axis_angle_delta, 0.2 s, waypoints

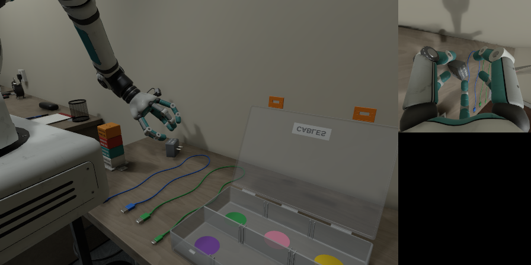R 614 202 839, 25 -68 -69, -81 -54 23, 65, tips 0 -40 147, 38 -12 146, 24 32 146, -24 33 147, -39 -12 146. Base. Camera 14 -338 1120, 77 54 -35, 56 -83 -4

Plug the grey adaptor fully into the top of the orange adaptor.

position: -0.2 -0.2 0.0; rotation: 0.61 -0.32 -0.72 0.3; gripper: 6.5; thumb: 0.0 0.0 0.0; index: 0.0 0.0 0.0; middle: 0.0 0.1 0.0; ring: 0.0 0.0 0.0; little: 0.0 0.0 0.0
